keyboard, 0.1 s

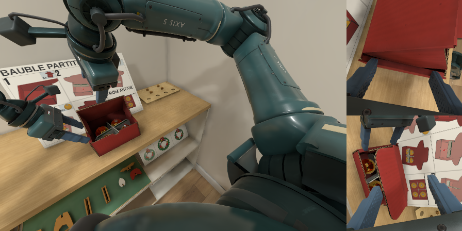R -210 134 284, -53 77 37, -51 -63 59, 69. L -318 302 276, 41 85 34, 64 0 -77, 78. Base. Camera 1208, 0 63 77, 100 0 0

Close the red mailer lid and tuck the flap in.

R> a3 f5 w2 L> f1
